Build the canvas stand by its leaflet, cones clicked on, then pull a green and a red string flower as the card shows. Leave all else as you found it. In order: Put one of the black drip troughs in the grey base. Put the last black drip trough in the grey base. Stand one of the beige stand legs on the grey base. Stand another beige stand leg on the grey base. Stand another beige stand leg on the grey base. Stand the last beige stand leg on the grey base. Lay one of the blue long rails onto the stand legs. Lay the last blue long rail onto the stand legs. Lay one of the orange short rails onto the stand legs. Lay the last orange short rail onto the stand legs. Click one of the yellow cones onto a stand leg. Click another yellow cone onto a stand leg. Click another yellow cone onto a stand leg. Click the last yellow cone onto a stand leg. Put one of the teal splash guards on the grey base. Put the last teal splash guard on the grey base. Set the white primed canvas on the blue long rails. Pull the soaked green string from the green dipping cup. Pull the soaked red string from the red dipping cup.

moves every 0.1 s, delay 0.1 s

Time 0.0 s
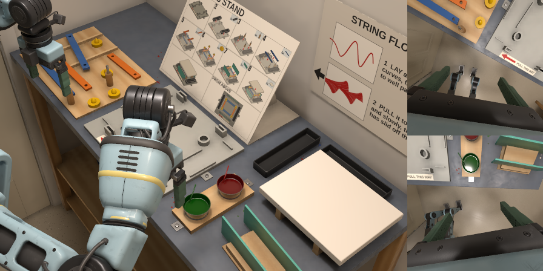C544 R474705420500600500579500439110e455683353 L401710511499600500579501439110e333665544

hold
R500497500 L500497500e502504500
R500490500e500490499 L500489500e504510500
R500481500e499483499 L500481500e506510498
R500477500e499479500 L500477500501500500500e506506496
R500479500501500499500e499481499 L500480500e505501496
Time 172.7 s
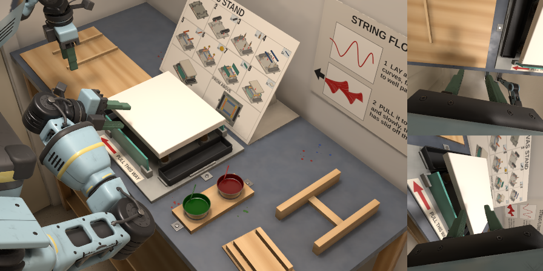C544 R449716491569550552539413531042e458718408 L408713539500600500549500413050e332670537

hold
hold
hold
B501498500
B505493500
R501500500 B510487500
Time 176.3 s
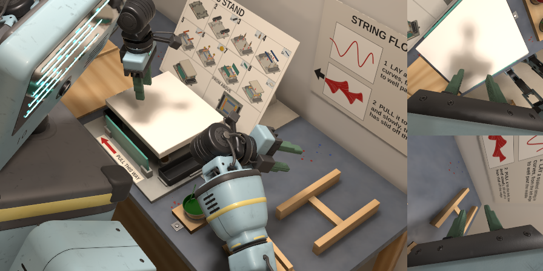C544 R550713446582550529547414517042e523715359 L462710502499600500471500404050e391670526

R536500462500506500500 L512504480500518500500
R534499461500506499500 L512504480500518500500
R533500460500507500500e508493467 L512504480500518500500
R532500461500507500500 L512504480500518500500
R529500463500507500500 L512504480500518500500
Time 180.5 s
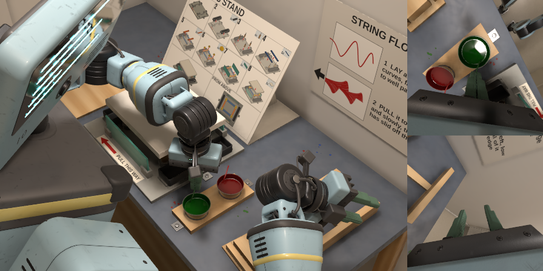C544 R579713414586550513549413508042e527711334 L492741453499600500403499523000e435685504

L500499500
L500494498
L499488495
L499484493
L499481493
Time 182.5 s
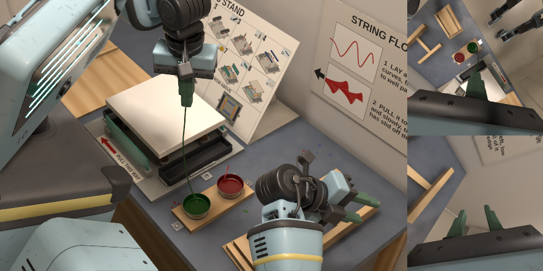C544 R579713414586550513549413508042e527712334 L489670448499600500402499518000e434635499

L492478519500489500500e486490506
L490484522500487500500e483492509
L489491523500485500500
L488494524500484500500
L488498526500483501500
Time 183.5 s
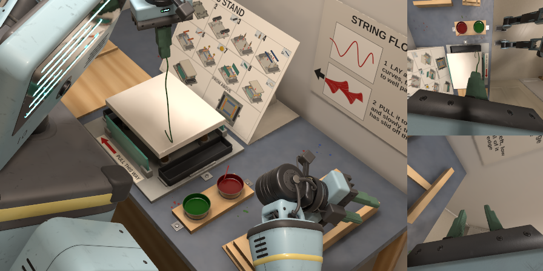C544 R579713414586550513549413508042e527711334 L477661475499600500408499461000e415631510

L491501520500488500500
L493501516500490500500
L494501513500492500500
L495500511500494500500
L496500509500495500500
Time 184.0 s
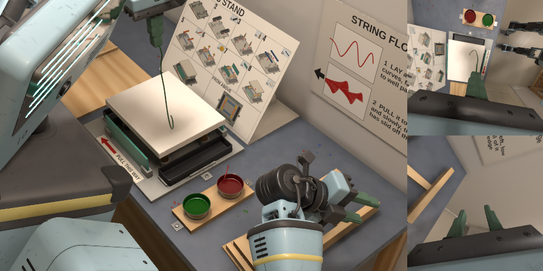C544 R579713414586550513549413508042e527711334 L472661485499600500418499443000e406632514

hold
hold
hold
L500500500
L500501500
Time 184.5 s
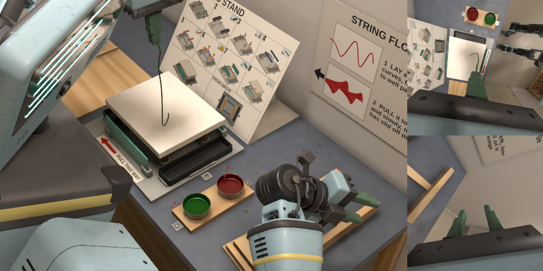C544 R579713414586550513549413508042e527711334 L472661486499600500420499441000e405632515

L500508500
L500515500
L500519502e497506504
L501520504
L501522508
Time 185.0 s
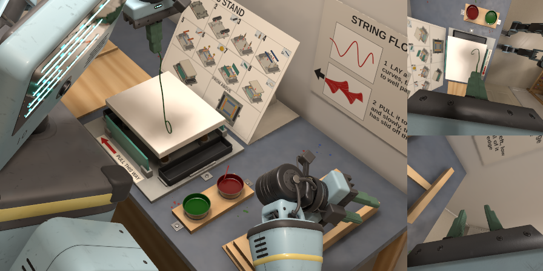C544 R579713414586550513549413508042e527711334 L472668487499600500420499441000e404635516

L502525514
L500526517
L498527517
L493527515e487512507
L489527512
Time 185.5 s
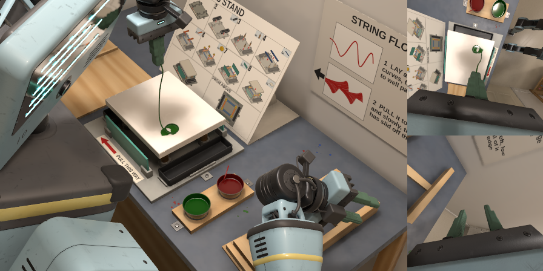C544 R579713414586550513549413508042e527711334 L472682494499600499419499441000e401642520

L485526508
L483527505
L483527504
L483526503
L483526502
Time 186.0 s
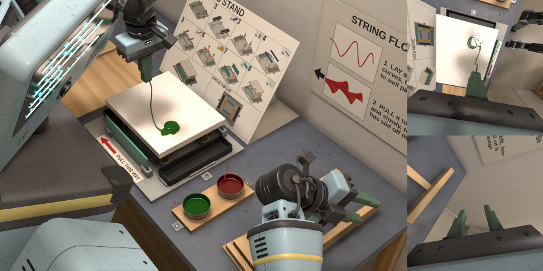C544 R579713414586550513549413508042e527712334 L463697498499600500419499441000e392650524

L483527503e483510503
L484527506
L486526510
L489527513
L494526515
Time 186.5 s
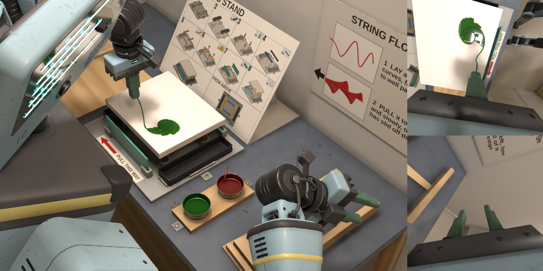C544 R579713414586550513549413508042e527711334 L454712501499600499419499441000e382657526

L498523517
L500518518
L501513517501499500500
L501509517
L500506517
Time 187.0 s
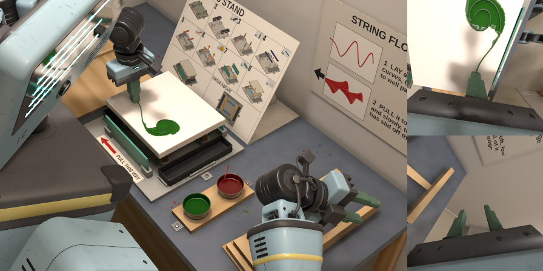C544 R579713414586550513549413508042e527711334 L454722511499600500420499440000e378662526

L498503516
L495501515
L492500513
L489500511e489497499
L487500508
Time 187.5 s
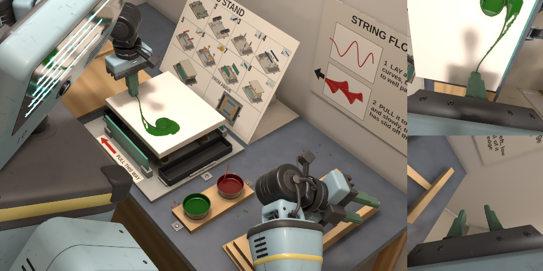C544 R579713414586550513549413508042e527711334 L451724519499600500420499440000e375664526

L486500506
L485500505
L490501503
hold
hold
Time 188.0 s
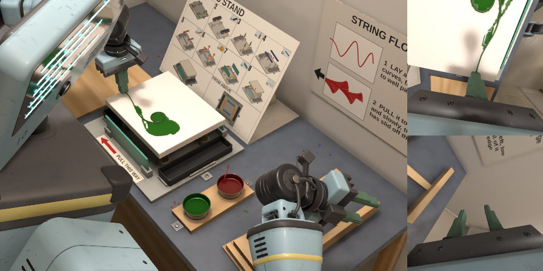C544 R579713414586550513549413508042e527712334 L445724522500600500420500440000e368664525

L500500500500500501500
L500500500
hold
L497500504
L494500508
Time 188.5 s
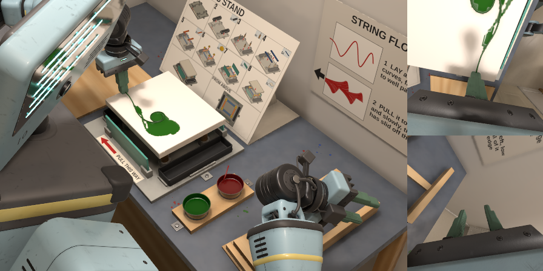C544 R579713414586550513549413508042e527712334 L444724522499600500420499440000e368664525

L492500510
L492500511
L492501511
L492502511
L492502511
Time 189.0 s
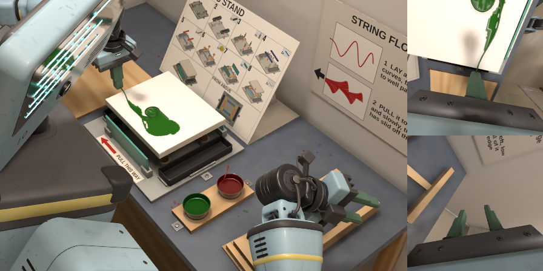C544 R579713414586550513549413508042e527712334 L440724528499600500420499440000e364664525

L492502510
L492503510
L493503511
L493502511
L492501511
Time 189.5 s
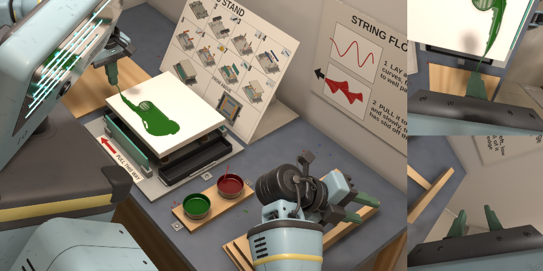C544 R579713414586550513549413508042e527712334 L436726533499600500420499440000e360665524

L491500511
L491500511
L492500511
L492500511
L491500511
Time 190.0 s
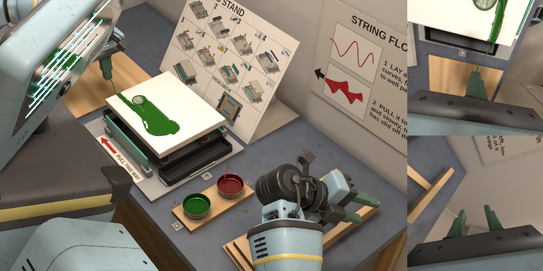C544 R579713414586550513549413508042e527712334 L432726540499600500420499440000e357666523

L491500511
L492500511
L492500511
L491500511
L491500512
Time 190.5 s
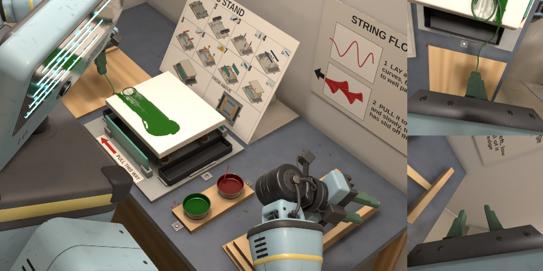C544 R579713414586550513549413508042e527712334 L427726546499600500420499440000e354666522

L492500511
L492500511
L492500511
L492500510
L495500506
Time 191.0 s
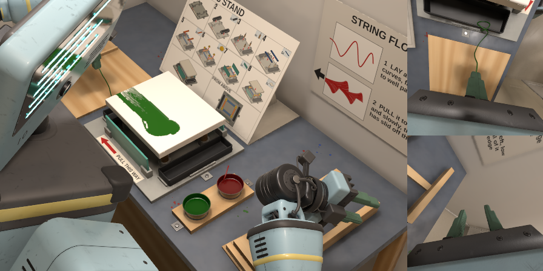C544 R579713414586550513549413508042e527712334 L422726552499600500420499440000e352667521

hold
hold
hold
hold
L503495496e501495501
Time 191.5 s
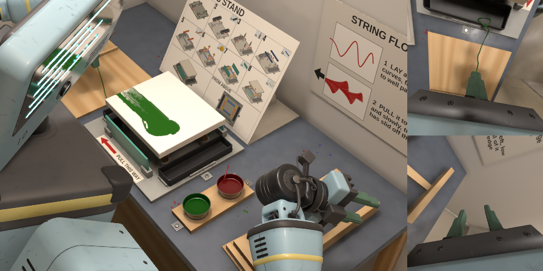C544 R579713414586550513549413508042e527712334 L421726553499600500420499440000e352667521

L506489493
L508483490
L510480487
L512475485
L513470483
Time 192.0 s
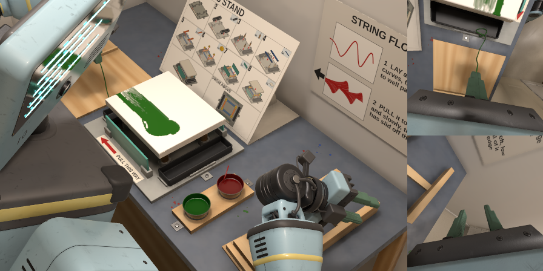C544 R579713414586550513549413508042e527711334 L425718548499600500420499440000e353665521

L514465481
L515460480
L515457481
L513454483e516482502
L511453487e515479501
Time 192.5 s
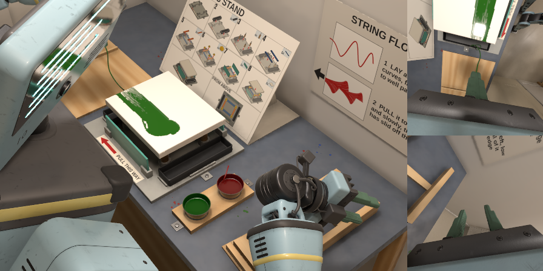C544 R579713414586550513549413508042e527711334 L433696538499600500420499440000e359660523

L508453489
L508452489
L509454487500501500500
L512460482500504500500
L514467478499507500500e517477496
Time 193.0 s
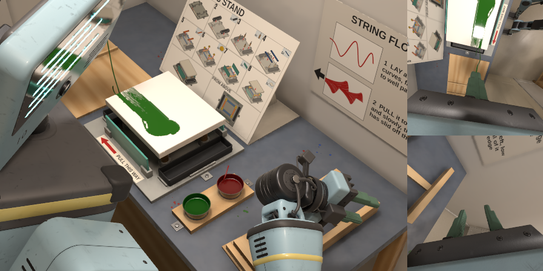C544 R579713414586550513549413508042e527711334 L438670530499600500419499441000e368649523

L516473475499508500500e516477495
L518477472500508500500e519480495
L521484467500509500500e521483495
L524489462500511500500e523486495
L525494458500512500500e525488495
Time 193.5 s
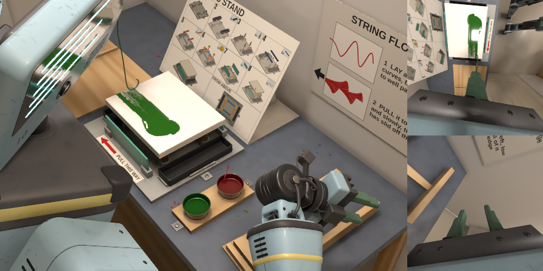C544 R579714414586550513549413508042e527712334 L448658515499600500411499455000e379638521

L526498457499513500500e527489494
L527500456499513500500e528488492
L527501456500513500500
L527500456500513499500
L527500457499512499500
